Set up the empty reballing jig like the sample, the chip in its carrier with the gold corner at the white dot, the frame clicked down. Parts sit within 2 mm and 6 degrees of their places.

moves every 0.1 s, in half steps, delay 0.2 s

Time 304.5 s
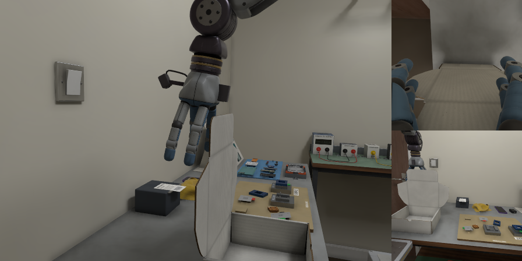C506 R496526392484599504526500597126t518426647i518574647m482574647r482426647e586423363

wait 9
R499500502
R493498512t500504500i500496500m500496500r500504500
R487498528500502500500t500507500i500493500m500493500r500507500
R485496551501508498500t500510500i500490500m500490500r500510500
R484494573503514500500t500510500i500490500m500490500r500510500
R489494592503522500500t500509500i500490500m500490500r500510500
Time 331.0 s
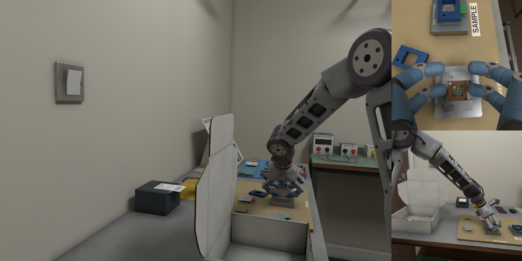C506 R576580503521579558594499467030t518477630i518523630m482523631r482476630e588482390

R496474482492498504500t500502500i500498500m500497499r500502500
R489476464484496505500t500504499i500495498m500494498r500505498
R484482451476492512500t500501500i500499500m500499500r500501500
R480492443473490520500
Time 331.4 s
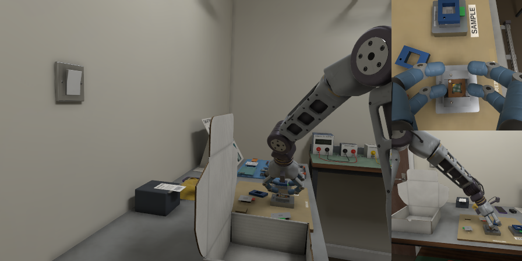C506 R575576500519581555595499468027t518478630i518522630m482521630r482478630e589480385

R475496429475488521500i500502501
R470502416478488513500
R468508412483490493500
R470514413485494474500
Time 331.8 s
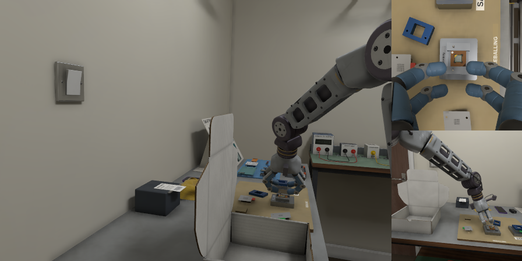C506 R570575485505591540597505475026t518479630i518521630m482521631r482479630e592478377

R475518427483498470500
R480522443483498475500
R487526463488498486500
R494524481494500495500
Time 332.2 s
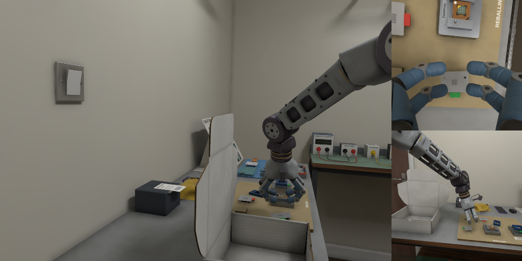C506 R564579467520594529597485480027t518479630i518521630m482521631r482478630e590478374

R498514493
hold
hold
hold
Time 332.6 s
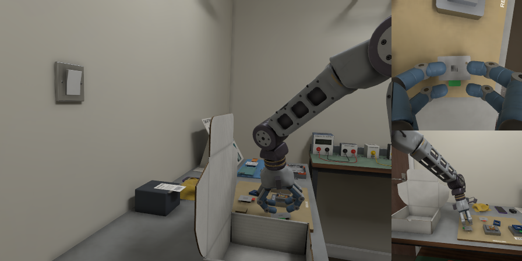C506 R563582464522594526596482480027t518479630i518521630m482521631r482478630e589478375

R500508500
R500514500
R500518500
R500520500
R500518500
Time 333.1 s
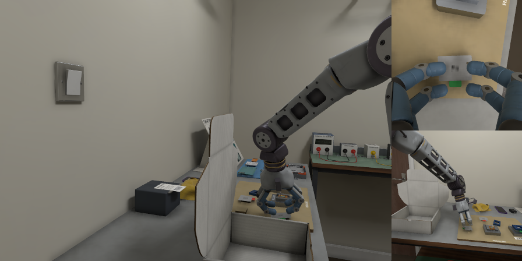C506 R563584464522594526596482480027t518479630i518521630m482521631r482478630e589478376

R500514500t500502500i500499500m500498500r500501500
R500508500t500506500i500495500m500495500r500505500
R500504500t500505500
Rt500504500i500495500m500495500
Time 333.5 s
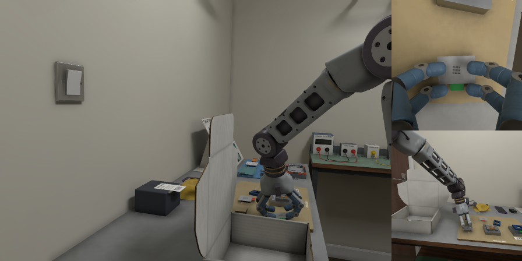C506 R563588464522594526596482480023t518481630i518520630m482519631r482479630e588479377

Rt500502500i500495500m500495500r500504500
R502502501t500502500i500495500m500495500r500504501
Rt500503500i500495500m500500499r500500501
Rt500503500i500496500m500500499
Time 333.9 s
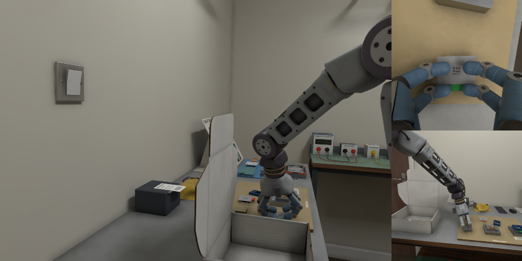C506 R563588464522594526596483480014t518485630i518515630m482515631r482483630e588479378

Rt500504500
Rt500499499i500499499m500496498r500503499
Rt500500498i500496497m500493497r500506497
Rt500501498i500495497m500492497r500507497
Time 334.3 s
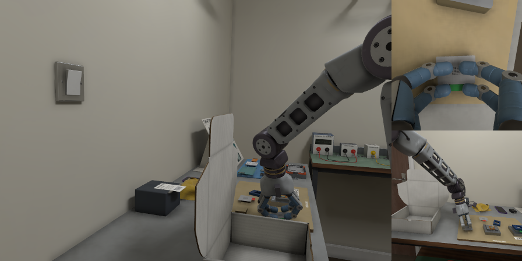C506 R563588464522594526597483480006t518489631i518510630m482516631r482483630e588479378

Ri500496498
hold
Rm500492496
hold
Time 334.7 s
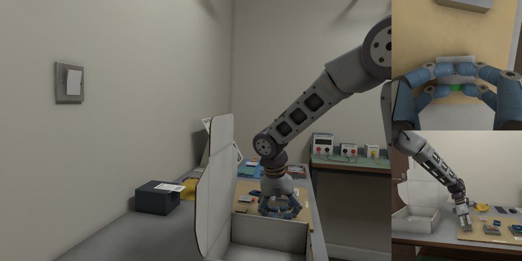C506 R563588464522594526597483480001t518489628i518506628m482515631r482483630e588479378

R500496500
R500484500
R502470504499494502500
R505460516495484504500
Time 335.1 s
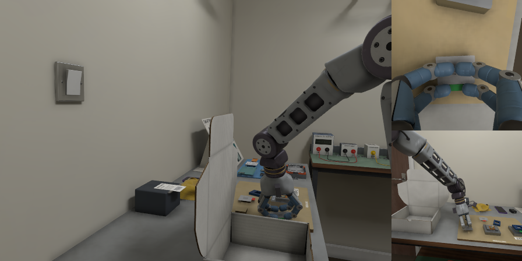C506 R563586464522594526596482480000t518490628i518506628m482515631r482483631e588479377

R510460527492470507500
R513470537493458510500
R516478542498450513500
R517484545503446512500
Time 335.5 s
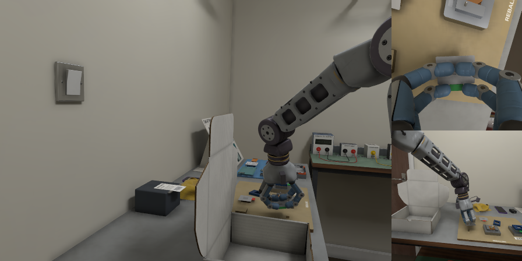C506 R565578471510596526599488506000t518490628i518506628m482515631r482483631e591478375

R518486546505442506500
R519488549506438499500
R521494553502436494500
R522498554496434492500
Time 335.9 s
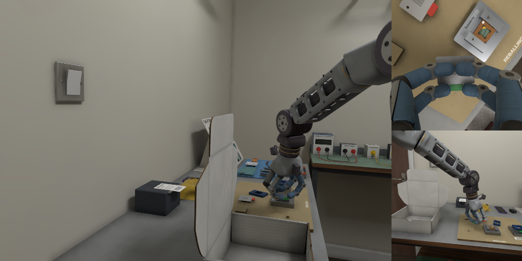C506 R569575481495596529588490547000t518490628i518506628m482515631r482483631e593478377

R524502552489432494500
R522506548487434500500
R521508543486442505500
R518510536490450510500
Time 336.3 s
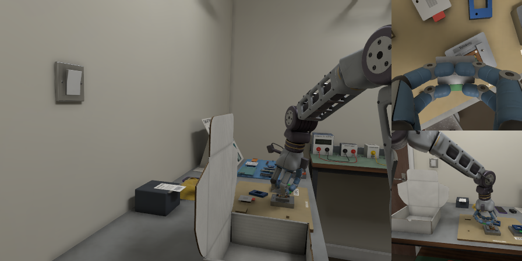C506 R573576490487597519560492580000t518490628i518506628m482515631r482483631e593482391

R514512528494460511500
R511514518500472507500
R506512509500486503500
hold
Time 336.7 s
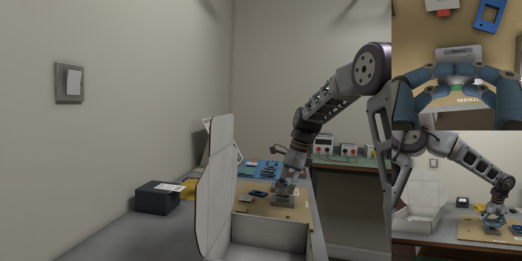C506 R576578496477597509533499594000t518490628i518506628m482515631r482483631e595486402

R500502500
hold
hold
hold
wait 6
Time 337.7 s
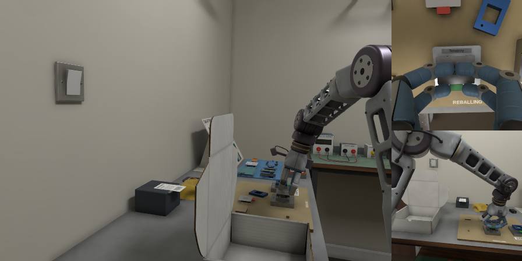C506 R576579497477597509532499595000t518490628i518506628m482515631r482483631e596486403

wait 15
R502504501502500494500
R502508501502500487500
R500508503
R500506503
R502508501
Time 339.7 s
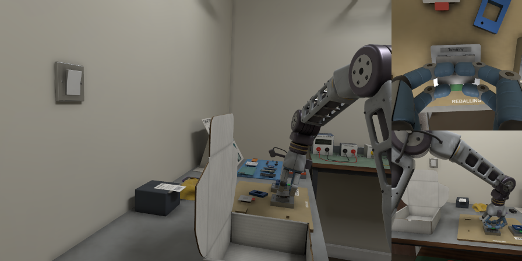C506 R577580497482598510532497595000t518490628i518506628m482515631r482483631e594486403

R500510500
R500510500
R500510500
Rt500497501i500504501m500495497r500505498
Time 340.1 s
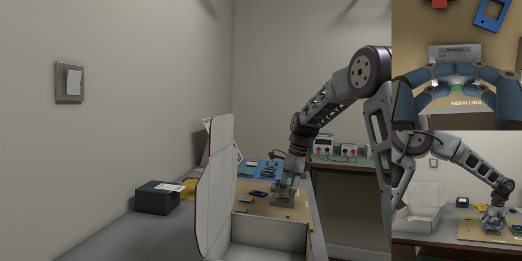C506 R577582497482598510532496595000t518490628i518506628m482515631r482483631e594486403

Rt500493502i500510502m500501499r500500499
Rt500491502i500513503m500504500r500497500
Ri500511502m500505500
hold
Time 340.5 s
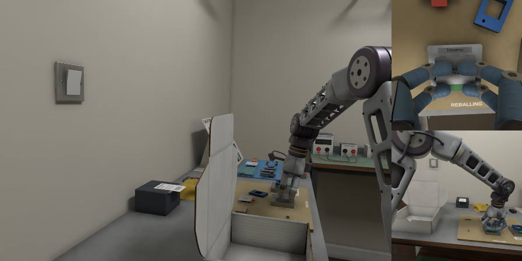C506 R577583497482598510532497595014t518484630i518514629m482516630r482483630e594486404

hold
hold
Rt500499501
Rt500498501
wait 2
Rt500495501i500503500m500503500r500497500
Rt500490501i500507500m500507500r500493500
Rt500485502i500510500m500510500r500490500
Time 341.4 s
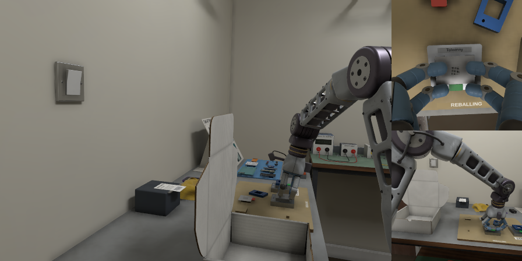C506 R577583497482598510532497595025t518480630i518521631m482521631r482480630e594486404

Rt500483502i500510501m500510500r500490501
Rt500486502
Rt500497500
Rt500505499r500497500
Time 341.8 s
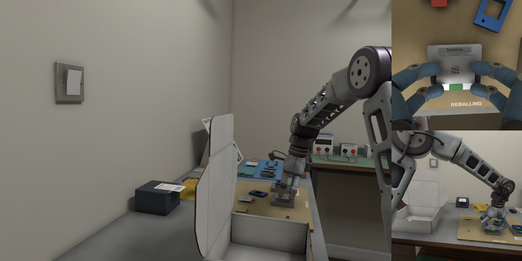C506 R577583497482598509532497595053t518462632i518531631m482531631r482470631e594486404

hold
hold
R500488500t500502500
R497476500503502500500t500502499i500499499m500499500r500501500
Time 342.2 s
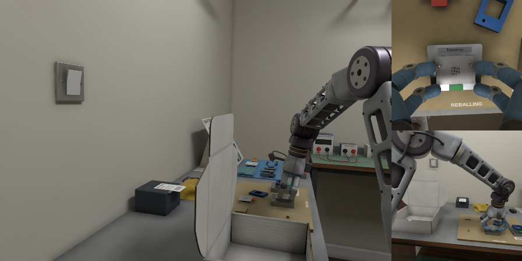C506 R577583497482598510532497595050t518466631i518532631m482532631r482468631e594486404

R486470515507508500500t500503500i500497499m500497499r500504499
R471472533513514502500t500504499i500494498m500493498r500508498
R455480551523522502500t500501500i500499500m500499500r500501500
R443490560528528503500i500501500
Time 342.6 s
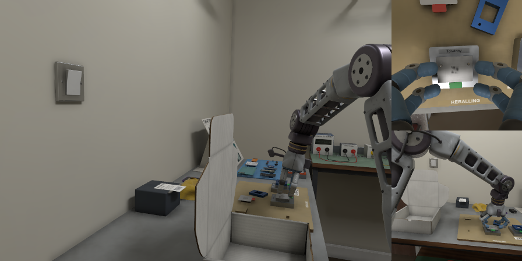C506 R575578499482597514535493593046t518469631i518531631m482531631r482469631e594486402

R438498566513528512500
R440504568498526523500
R450514560491520528500
R460518547494514528500
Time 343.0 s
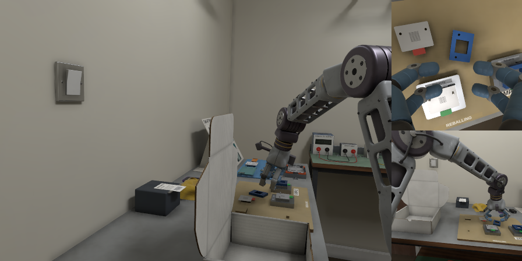C506 R561576515479594528556488582045t518469631i518530630m482530631r482470631e589489408

R475520531497510520500
R486520515500506510500
R495512506
hold
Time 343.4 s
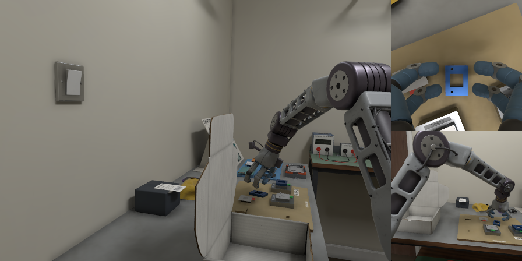C506 R554580522468591528563499577045t518469631i518530630m482530631r482469631e589494416

R500500500
hold
hold
R500506500
R498514499
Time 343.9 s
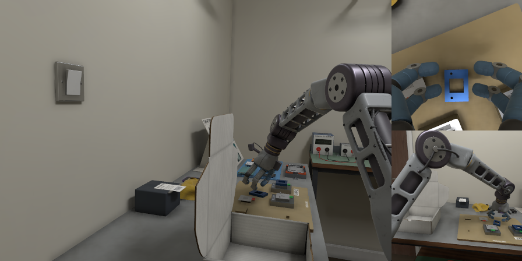C506 R554581522467590528563499577045t518469631i518530630m482530631r482469631e589494416

R498520499
R501520498
R501516498
R500512500t500503500i500498500m500498500r500502500
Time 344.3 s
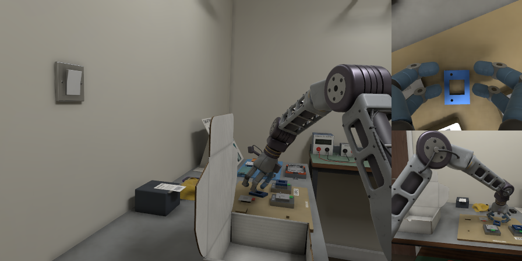C506 R554584522467590528563499577045t518469631i518531630m482530631r482469631e589494417

Rt500506500i500495500m500495500r500505500
R500504500i500492500m500491500r500509500
Rt500504500i500495500m500495500r500505500
Rt500502500i500495500m500500499r500500499
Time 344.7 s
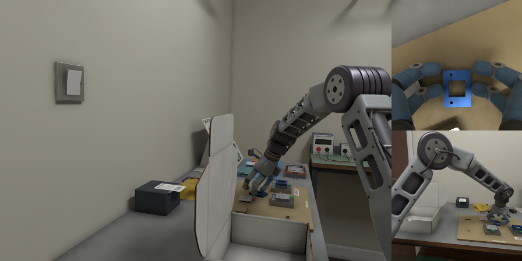C506 R554586522467590528563499577034t518475631i518525630m482526631r482474631e589495418

Rt500502500i500496500m500500499r500500499
hold
Rt500503500
Rt500499500
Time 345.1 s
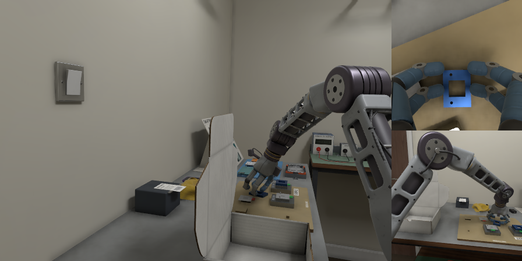C506 R554586522468590528563499577028t518477631i518521630m482527630r482473630e588495418

Rt500500499i500497499m500496499r500504499
Rt500501498i500495498m500494498r500506498
hold
Rt500502499m500494498r500506498
hold
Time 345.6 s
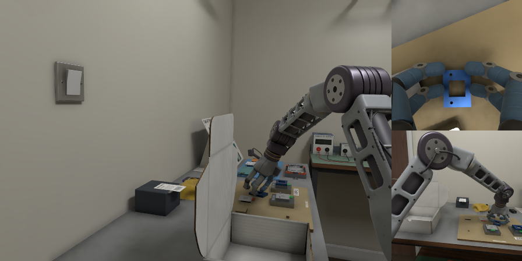C506 R554586522468590528563499577021t518479629i518516629m482526630r482474630e589495418

Ri500499500
hold
R500492500
R500478500500502500500
R506462495498514499500r500506498
R516456485496530495500t500501500i500499500m500493498r500507498
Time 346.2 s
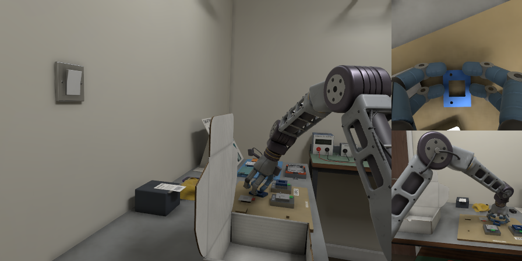C506 R554584522468590528564499577020t518480629i518515629m482526630r482474630e589494417

R527460473496548492500i500498499m500492497r500508497
R537470467497562490500
R540480463498570496500
R544486458498574503500
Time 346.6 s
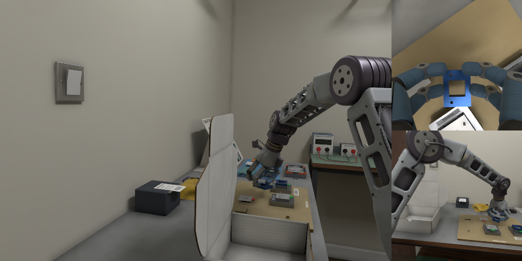C506 R560576517482592534585497552018t518480629i518514628m482526630r482474630e588489408

R548492456500576507500
R545498456501574506500
R539504461503564500500
R531506468505554496500
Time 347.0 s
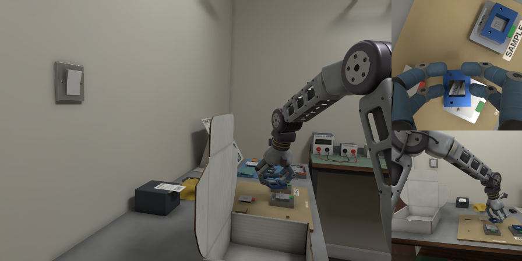C506 R570574508499592539600501501017t518480629i518513628m482526630r482474630e590484397

R521510475507540498500
R515510484506526499500
R507510490
R502504497500504500500
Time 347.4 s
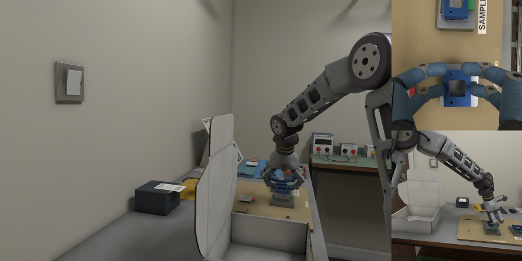C506 R576576503512590541596501470017t518480629i518513628m482526630r482474630e590482392

hold
hold
R499504502497500500500
R499506502494500501500
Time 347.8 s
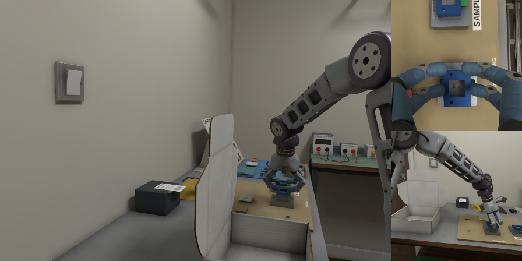C506 R576577502513590541595501469017t518480629i518513628m482526630r482474630e589482392

R500508500
R500506500498500499500
R500506500
R500506500
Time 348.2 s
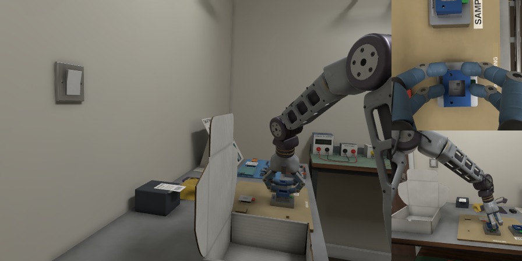C506 R576578502513591539595500469017t518480629i518513628m482526630r482474630e589483394

R500506500
R500506500
hold
hold
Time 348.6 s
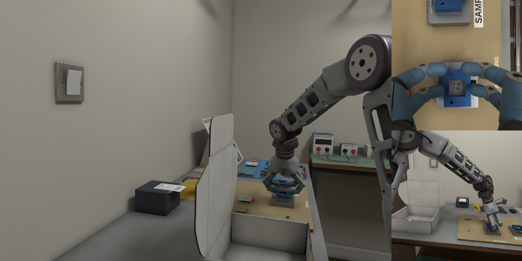C506 R576579502513591539595500469017t518480629i518513628m482526630r482474630e589483395

R500504500
R500506500
R500510500
R500514500
R500516500r500508498
R500520500
R500522500
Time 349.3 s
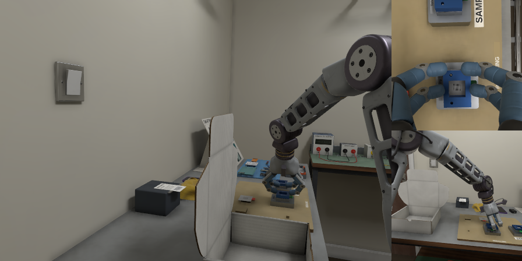C506 R576580502513591539595500469017t518480629i518513628m482526629r482474629e589483395

R501522498
R501522498
R501520498
R501514498
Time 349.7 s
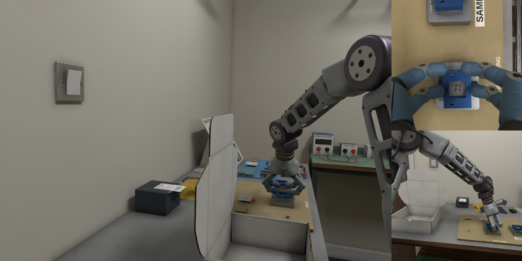C506 R576580502512591539595500469017t518481629i518513628m482527628r482474628e589483395

R501508498
R501502498
R500498500
R500496500
R500496500
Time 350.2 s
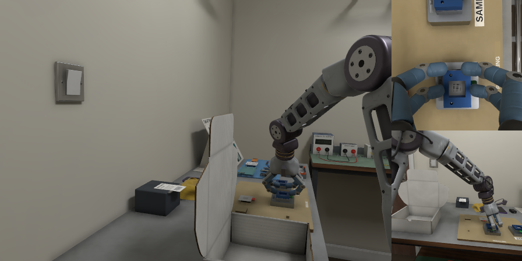C506 R576580502513592538595500469017t518481629i518513628m482526630r482474630e589483395

hold
hold
hold
hold
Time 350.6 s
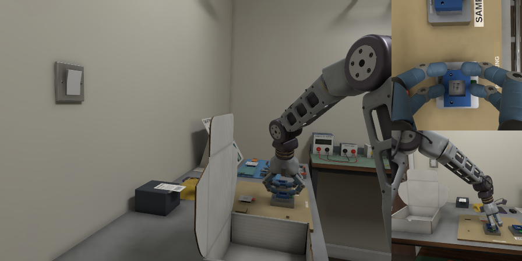C506 R576580502513591539595500469017t518481629i518513628m482526630r482474630e589483395

hold
Rt500499500i500501501m500493498r500507498
Rt500495501i500508502m500498499r500502499
Rt500490502i500515503m500503500r500497500
Rt500490502i500516502m500505500r500495500
Rm500506500r500494500
Rt500497500m500504500r500497500
Rm500501500
